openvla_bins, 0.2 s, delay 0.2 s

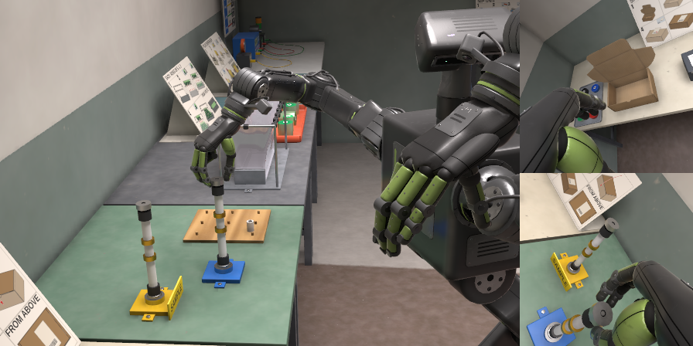R -97 11 1446, 5 94 35, -89 20 -40, 30, tips 13 24 124, 25 69 125, 7 69 126, -10 42 56, -22 42 51. L 184 58 681, 5 94 35, 96 -14 24, 96, tips 15 12 123, 21 -106 124, 4 -106 125, -13 -107 122, -28 -104 102. Base. Camera 757, -5 -94 -35

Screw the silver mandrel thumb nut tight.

130 106 118 128 128 128 163 128 129 128 127 127 128 128 128 128 128 127 131 129 127 130 128 128 128 128 128 128 255 128 128 128 128 128 128 128 128 128 128 128 128 128 128 128 128 128 128
